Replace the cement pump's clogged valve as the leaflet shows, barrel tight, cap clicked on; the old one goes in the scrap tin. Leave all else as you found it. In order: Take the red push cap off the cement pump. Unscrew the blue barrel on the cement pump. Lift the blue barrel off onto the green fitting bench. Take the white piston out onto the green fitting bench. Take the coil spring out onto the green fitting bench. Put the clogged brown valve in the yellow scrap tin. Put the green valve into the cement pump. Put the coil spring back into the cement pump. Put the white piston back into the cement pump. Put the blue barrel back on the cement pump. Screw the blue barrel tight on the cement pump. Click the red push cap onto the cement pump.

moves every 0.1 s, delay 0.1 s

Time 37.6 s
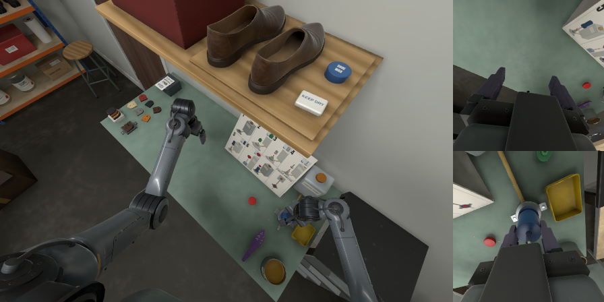C563 R575716277500600500566500425047e586638204 L462682362500600500592500462094e441640275

R499499500500447500500
R499499500500447500500
R499499500500447500500
R499499500500446500500
R499499500500446500500
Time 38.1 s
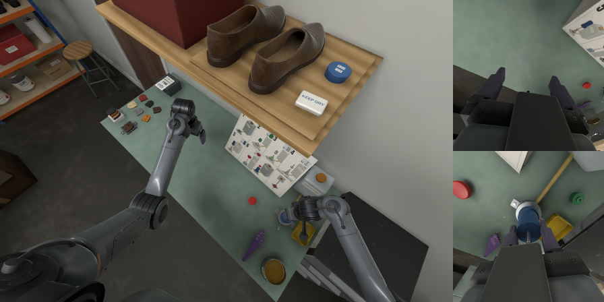C563 R575716277500600500599500517047e595632207 L462682362500600500592500462094e441640275

R499499500500447500500
R499499500500447500500
R499499500500446500500
R499499500500447500500
R499499500500447500500
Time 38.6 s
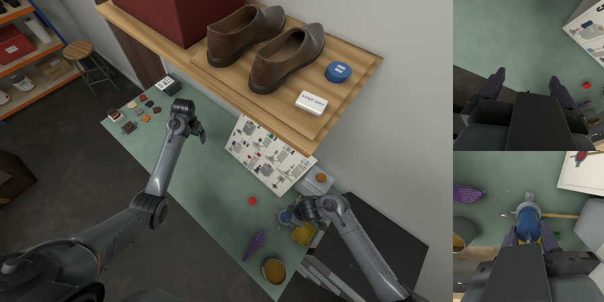C563 R575716277500600500536500593047e601626211 L462682362500600500592500462094e441640275

R499499500500447500500
R499499500500447500500
R499499500500446500500
R499499500500446500500
R499498500500447500500
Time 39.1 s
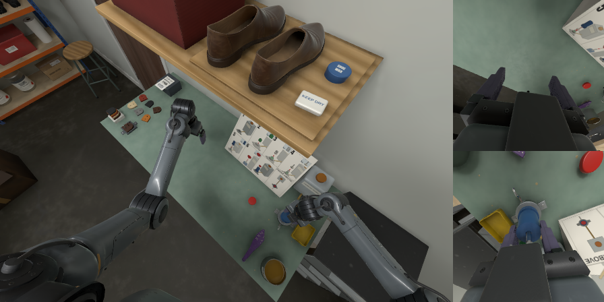C563 R575715277500600500439500579047e605620215 L462682362500600500592500462094e441640275

R499498500500447500500
R499498500500447500500
R499498500500447500500
R499498500500446500500
R499498500500446500500
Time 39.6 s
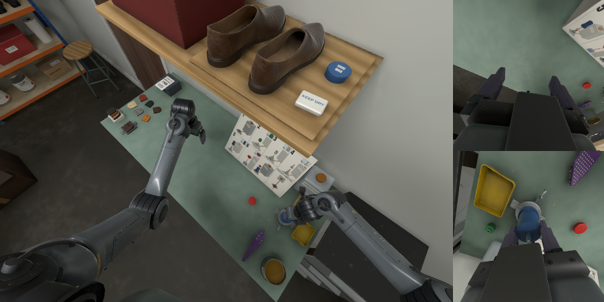C563 R575715277500600500402500480047e608613220 L462682362500600500592500462094e441640275

R499498500500447500500
R499498500500447500500
R499498500500447500500
R499498500500447501500
R499498500500446501500
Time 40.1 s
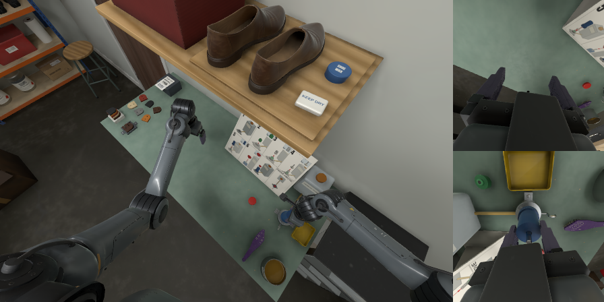C563 R575715277500600500457500410047e610608224 L462682362500600500592500462094e441640275

R499498500500449500500
R499498500500461500500
R499498500500474500500e501488510
R498498501500480500500e499474524
R498498500500481500500e495460536
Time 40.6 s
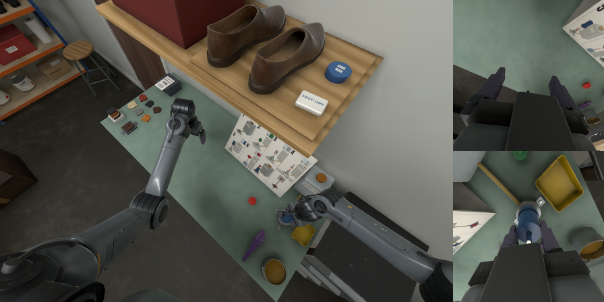C563 R574715277500600500530500404047e611602229 L462682362500600500592500462094e441640275

R499499501500481501500e488458540
R501499501500485501500e487467531
R501499500500493500500
R501499500
hold
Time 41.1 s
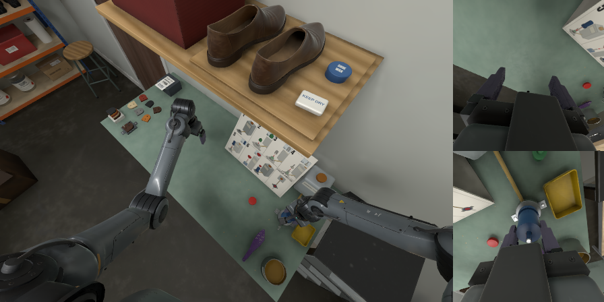C563 R574714277500600500552500415047e607585245 L462682362500600500592500462094e441640275

hold
hold
R500489500500505500500
R500477500500510500500
R501470501500514500500
R500467500499516500500
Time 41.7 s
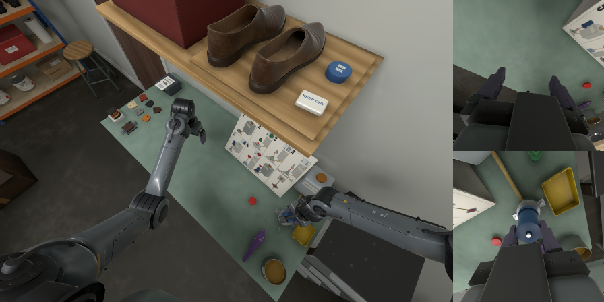C563 R574709277500600501546500411047e609582243 L462682362500600500592500462094e441640275

R500462500499517500500
R498460500500519500500
R487465499500521500500
R473476498500523500500
R460493498500524500500e485505518
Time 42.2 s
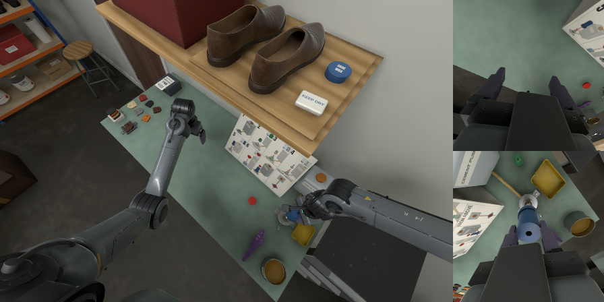C563 R572689277500600500512500401047e614572238 L462682362500600500592500462094e441640275

R453508497499524500500
R451518497500524500500
R454525497500524500500
R458531497500524500500
R463535498501524500500
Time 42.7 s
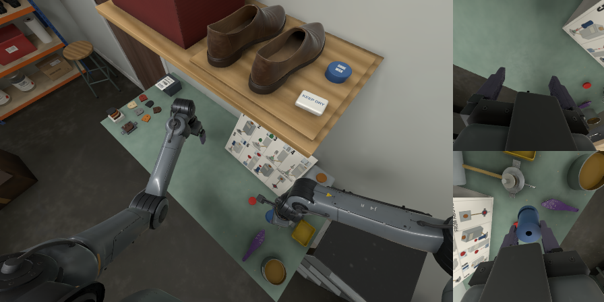C563 R545696275500600499462500407047e599587252 L462682362500600500592500462094e441640275

R470541498501524500500
R478544499500522500500
R488538499500513501500
R496528500501504500500
R500519500
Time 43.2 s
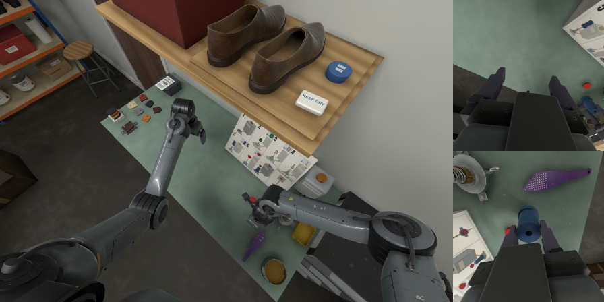C563 R533716275500600499433499426047e589602253 L462682362500600500592500462094e441640275

R500512500
R500506500
R500503500
hold
hold
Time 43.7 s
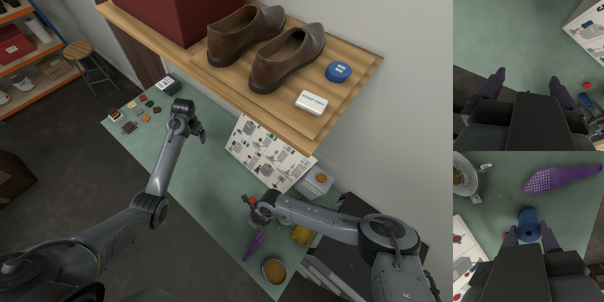C563 R533723275500600500433501426047e586606252 L462682362500600500592500462094e441640275

hold
hold
R501500500
hold
hold
hold
R500501500500500500510
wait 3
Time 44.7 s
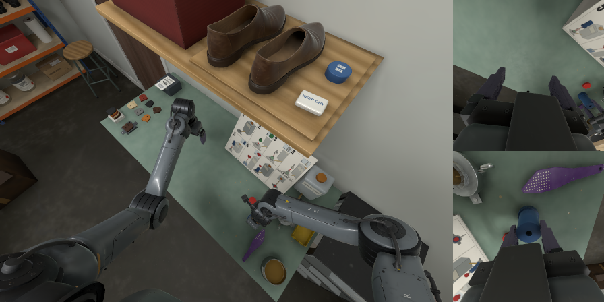C563 R533723275500600500433500426047e586606252 L462682362500600500592500462094e441640275

hold
hold
R500498500
R501488500
R503477500
R516470502
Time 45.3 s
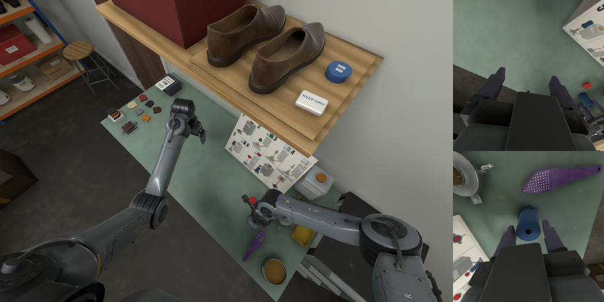C563 R533721275500600500433500426057e587605252 L462682362500600500592500462094e441640275

R530468502
R541471502
R545477503499500500471
R548481503e530475482
R549484503e528476480
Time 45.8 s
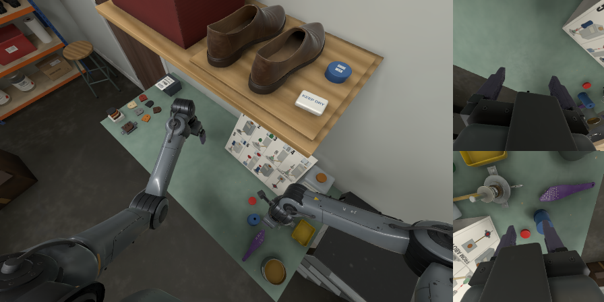C563 R550705276500600500433500426057e602592246 L462682362500600500592500462094e441640275

R549489503
R545495503
R529507502
R513518501
R503521500
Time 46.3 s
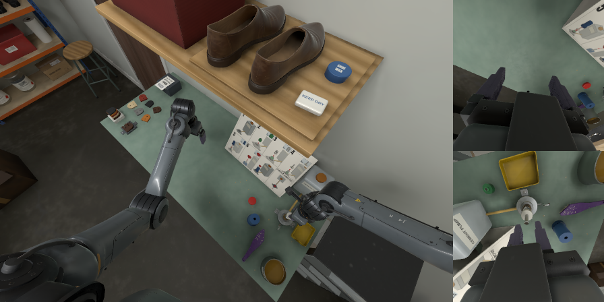C563 R574701277500600500433500426028e614584236 L462682362500600500592500462094e441640275

R500518500501500500489
R500512500
R500508499
hold
hold
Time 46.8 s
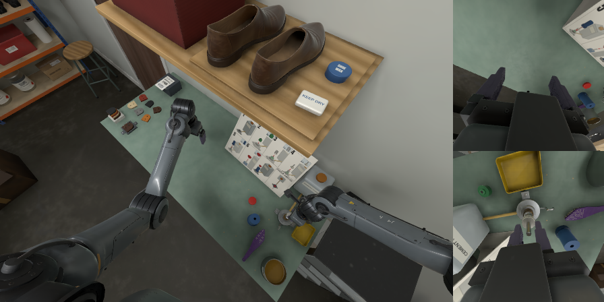C563 R575710277500600500433500426023e612589237 L462682362500600500592500462094e441640275

R500500500500500500483
hold
hold
hold
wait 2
R497492502
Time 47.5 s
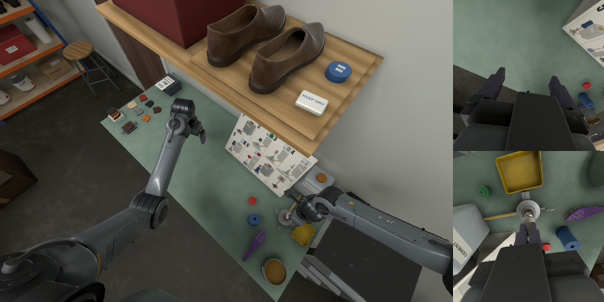C563 R575710277500600500433500426009e612589237 L462682362500600500592500462094e441640275

R493486505
R482493515
R469506523
R464516526
R466523525
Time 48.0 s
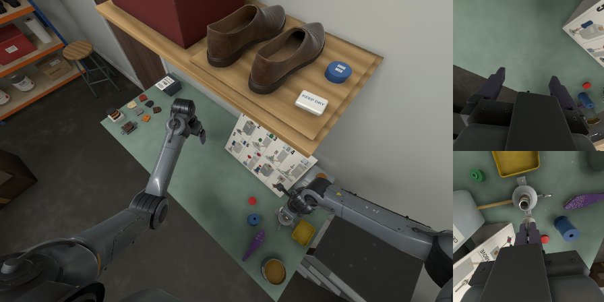C563 R565709284500600500433500426009e607590243 L462682362500600500592500462094e441640275

R473530520
R479534515
R488529509500500500500
R495522504
R500515501
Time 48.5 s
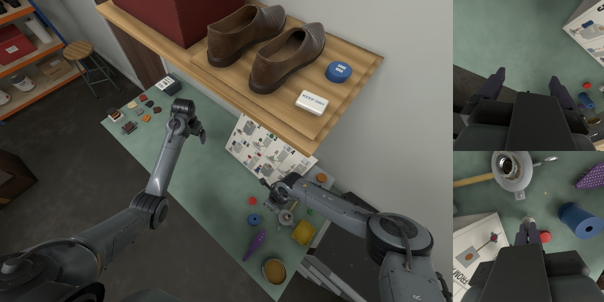C563 R553724293500600500433500426009e589602252 L462682362500600500592500462094e441640275

R500509500
R500505500
R501503500
hold
R500501500
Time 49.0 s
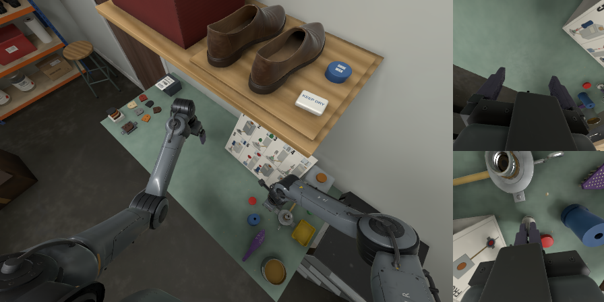C563 R553729293500600500433500426009e586606252 L462682362500600500592500462094e441640275

hold
hold
R500500500500500500510
hold
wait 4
R500493500500500500524
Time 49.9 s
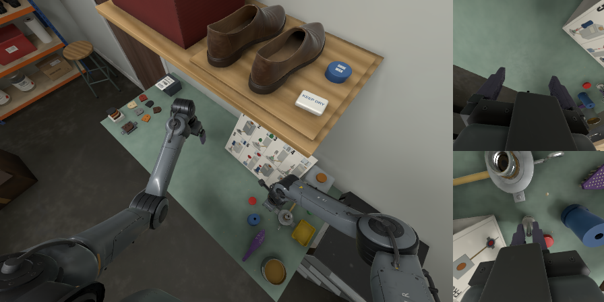C563 R553729293500600500433500426019e586606252 L462682362500600500592500462094e441640275

R500481500
R509473494
R523472483e534475488
R536476473
R541482470
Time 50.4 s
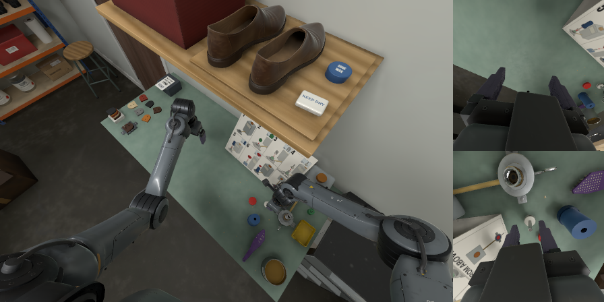C563 R558718290500600500433500426043e595598250 L462682362500600500592500462094e441640275

R536493472
R526505480
R514514489
R506518496
R501516500500500500489
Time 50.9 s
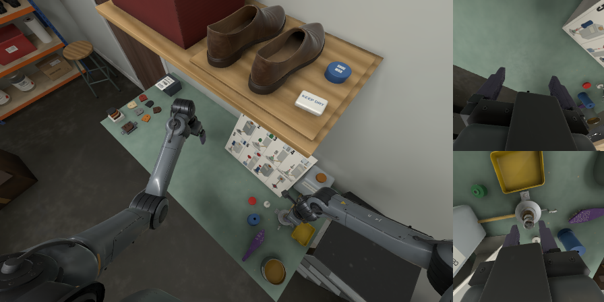C564 R576719267500600500433500426043e609596229 L462684351500600500593500463094e441642264

R500511500
R500506500
hold
hold
hold
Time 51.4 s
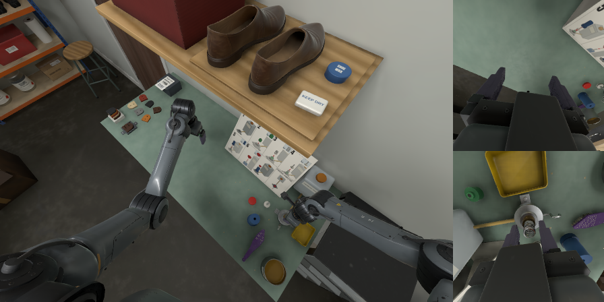C564 R576723267500600500433500426043e608598229 L462684351500600500593500463094e442642264

hold
hold
hold
R500500500500500500479
hold
hold
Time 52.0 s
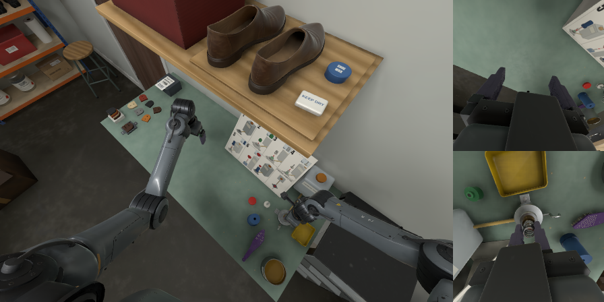C564 R576723267500600500433500426024e608598229 L462684351500600500593500463094e442642264

hold
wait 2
R497492500
R490485499
R476493498
R461507497
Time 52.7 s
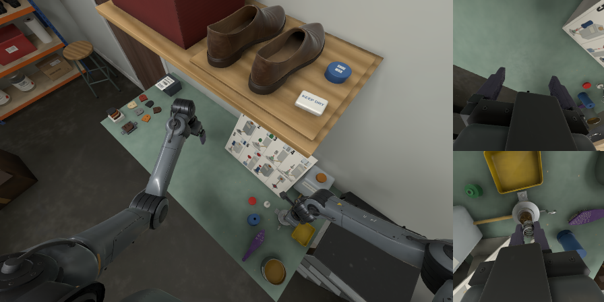C564 R572720267500600500433500426024e609596229 L462684351500600500593500463094e442642264

R456519496
R463526497
R478527498
R490523499
R498516500
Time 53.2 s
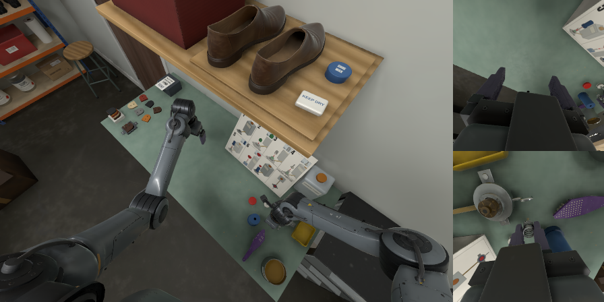C564 R555731265500600500433500426024e597607235 L462684351500600500593500463094e442642264

R500510500
R501506500
R500504500
hold
hold
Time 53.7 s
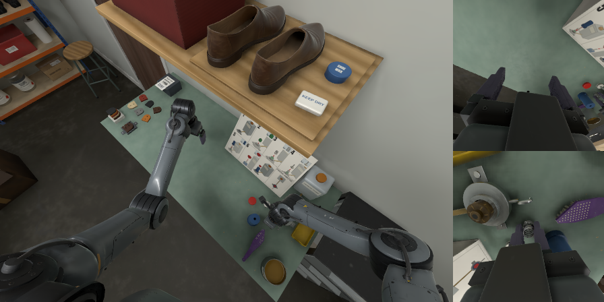C564 R554736265500600500433500426024e594610235 L462684351500600500593500463094e442642264

hold
R500500500500500500510
hold
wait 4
R500494500500500500514
R500484500
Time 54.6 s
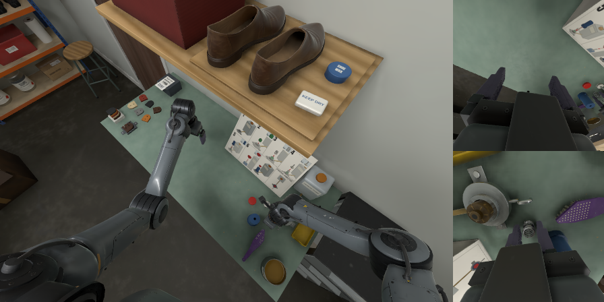C564 R554736265500600500433500426034e594610235 L462684351500600500593500463094e442642264

R508474501
R520468502
R533471503
R543482504e524477490
R540496503
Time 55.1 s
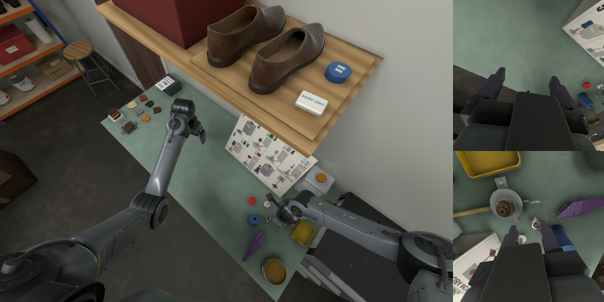C564 R562723266500600500433500426048e604601232 L462684351500600500593500463094e442642264

R528508502
R514515501
R505517500
R500514500500500500489
R500509500
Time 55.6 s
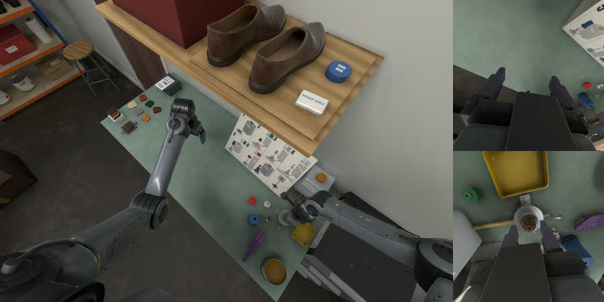C563 R575725277500600500432500426048e606598240 L462682362500600500592500462094e441640275

R501505500
hold
hold
R499500500500500500477
hold
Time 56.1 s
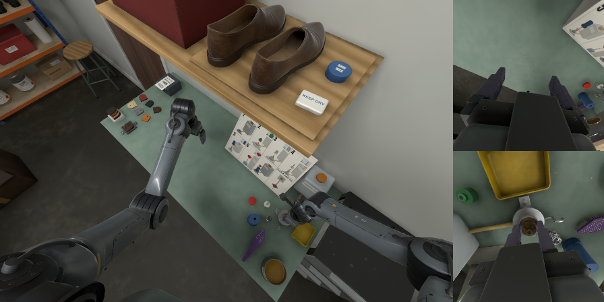C563 R575727277500600500433500426037e604600240 L462682362500600500592500462094e441640275

R500500500
hold
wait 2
R502492498
R506484495
R518485485
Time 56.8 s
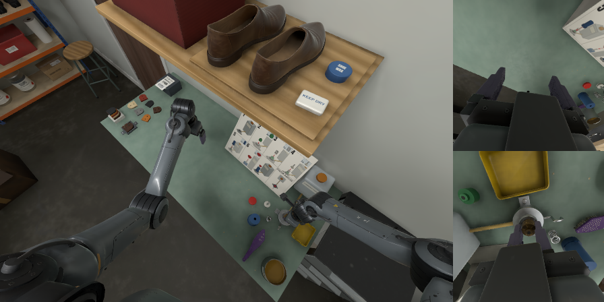C563 R575725276500600500433500426028e605599239 L462682362500600500592500462094e441640275

R528491475e524490473
R532495470e525495465
R531498472
R524501479
R516502486
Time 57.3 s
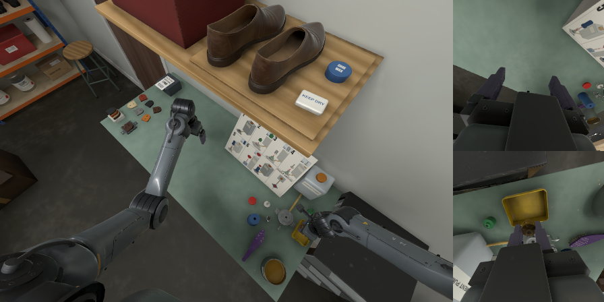C563 R591721262500600500433500426028e618594223 L462682362500600500592500462094e441640275

R509503492
R505504496
R502504499
R500503500
hold
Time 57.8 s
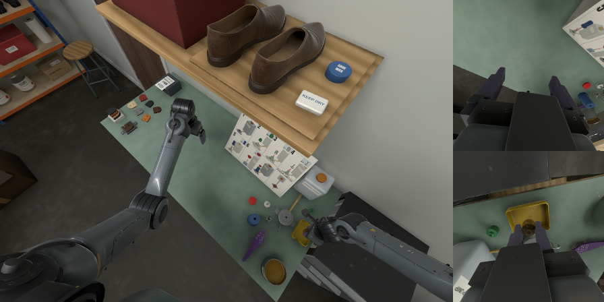C563 R594723260500600500432500426028e619594221 L462682362500600500592500462094e441640275

R500501500
hold
hold
R500508499
R501517499
R500519499
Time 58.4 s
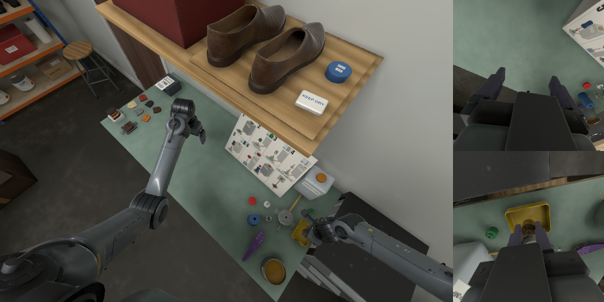C563 R594726259500600500433500426028e618595222 L462682362500600500592500462094e441640275

R500515500
R500511500
R501508500
R500505500
R500503500
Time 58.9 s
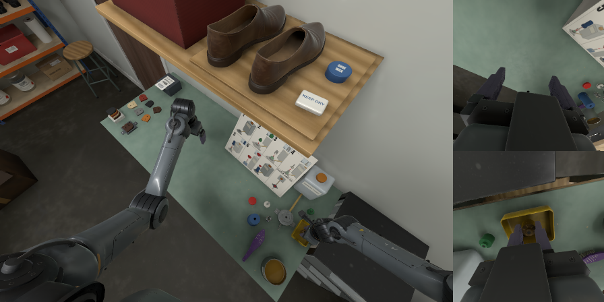C563 R594733259500600500432500426028e615600224 L462682362500600500592500462094e441640275

hold
hold
R500500500500500500511
hold
hold
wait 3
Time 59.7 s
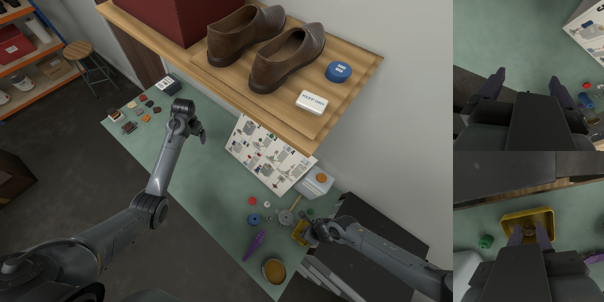C563 R594733259500600500433500426038e614601224 L462682362500600500592500462094e441640275

R500498500500500500507
R500488501
R503478504501500500500
R512476517503500503500
R522480532505500506500
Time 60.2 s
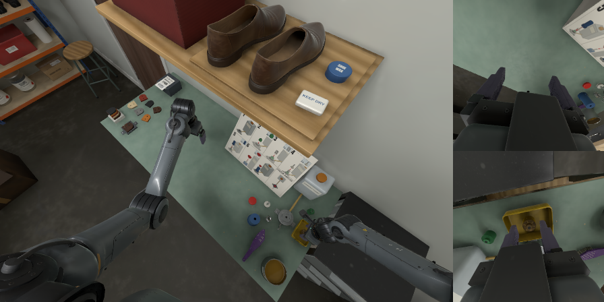C563 R594728260500600501433500426046e617597222 L462682362500600500592500462094e441640275

R528486542506500507500
R527493543506500506500
R521501534504500505500
R515506523503500504500
R507509512
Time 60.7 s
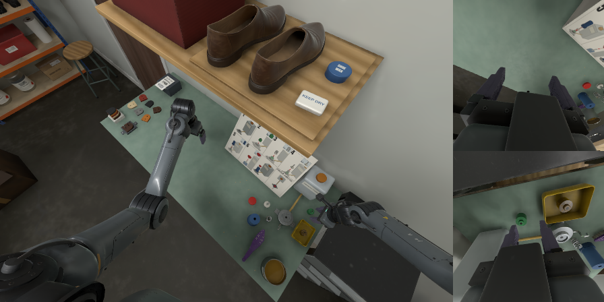C563 R608722280489599510433500426046e616595225 L462682362500600500592500462094e441640275

R501509504
R499507501
R500505500
hold
hold
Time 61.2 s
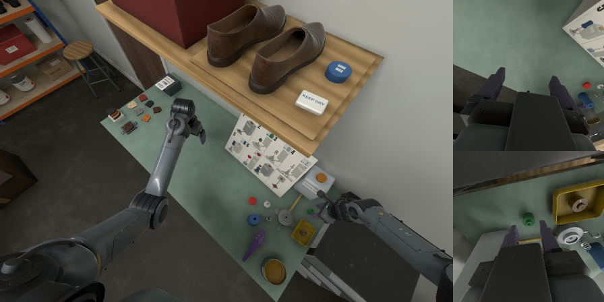C563 R609726283487599511433500426046e613599228 L462682362500600500592500462094e441640275

hold
R499508501
R498515502
R497516501
R498513501501500500491
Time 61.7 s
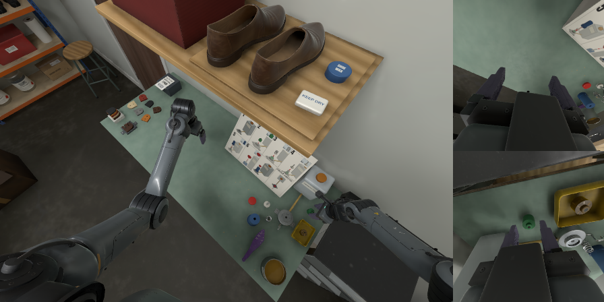C563 R609730283487599511433500426046e611602229 L462682362500600500592500462094e441640275

R499509501
R499506500
hold
hold
R501500500500500500480
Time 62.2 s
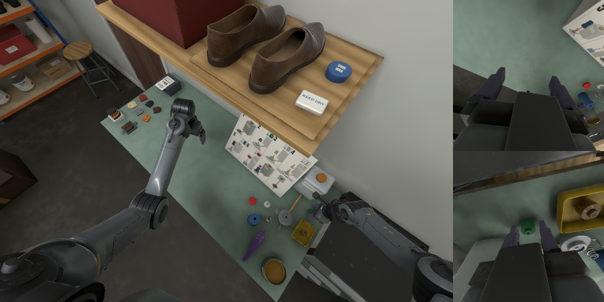C563 R608735284487598512433501426037e608605230 L462682362500600500592500462094e441640275

hold
hold
hold
R500498500
R500488500
R500475500
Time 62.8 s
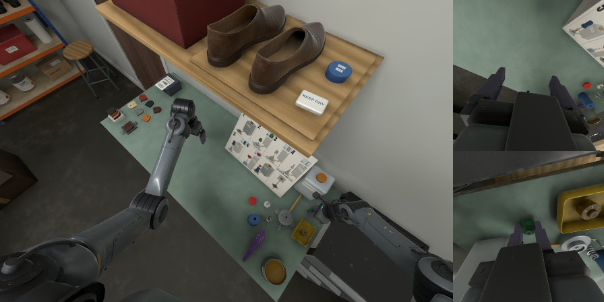C563 R608734283487598512433500426028e608605230 L462682362500600500592500462094e441640275

R499462500
R497452500
R494448499e521462487
R490448498
R485449497
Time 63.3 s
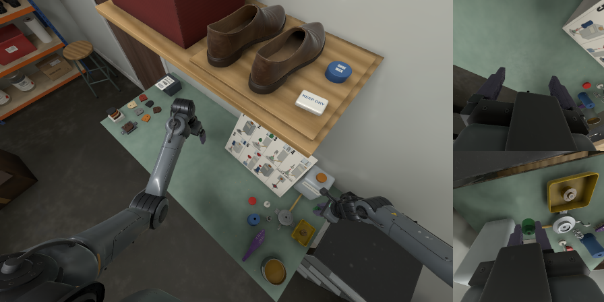C563 R607712283488598513433501426028e620589224 L462682362500600500592500462094e441640275

R480452495
R472458494
R463468493
R457491491
R458514491
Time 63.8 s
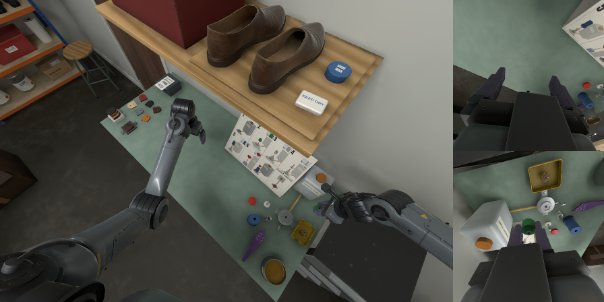C563 R593688281488598513433501426028e625576216 L462682362500600500592500462094e441640275

R464534492
R474545495
R484550496e485528517
R490550498
R495542499
